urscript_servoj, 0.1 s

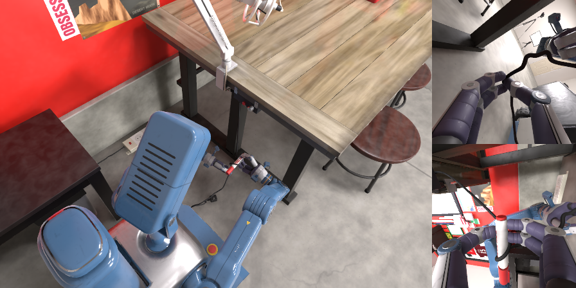R joints 114 -12 73 105 -99 42, 583 98 390, -9 97 20, -6 20 -98, 11, tips 0 -17 131, 12 11 130, -12 10 130. L joints 114 23 93 79 -69 -12, 569 138 220, 30 -92 -24, -44 -36 82, 0, tips 0 8 145, 12 -5 147, -12 0 146. Torso joints 15. Camera -26 -311 1491, 43 40 -81, 71 -70 3
servoj([1.9834, -0.2146, 1.2715, 1.8313, -1.7252, 0.7388]) # right
rq_move(233) # right
set_thumb([0.000, -0.017, 0.131]) # right
set_index([0.012, 0.011, 0.130]) # right
set_middle([-0.012, 0.010, 0.130]) # right
servoj([1.9943, 0.3961, 1.6286, 1.3845, -1.2123, -0.2078]) # left
rq_move(255) # left
set_thumb([0.000, 0.008, 0.145]) # left
set_index([0.012, -0.005, 0.147]) # left
set_middle([-0.012, 0.000, 0.146]) # left
set_torso([0.015])

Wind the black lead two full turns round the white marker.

servoj([1.9756, -0.2357, 1.3104, 1.9163, -1.7168, 0.6736]) # right
rq_move(255) # right
set_thumb([0.000, 0.007, 0.113]) # right
set_index([0.012, -0.007, 0.119]) # right
set_middle([-0.012, -0.007, 0.120]) # right
servoj([1.8979, 0.2982, 1.6701, 1.6207, -1.3227, -0.3715]) # left
rq_move(254) # left
set_thumb([0.000, -0.030, 0.117]) # left
set_index([0.012, 0.027, 0.126]) # left
set_middle([-0.012, 0.028, 0.125]) # left
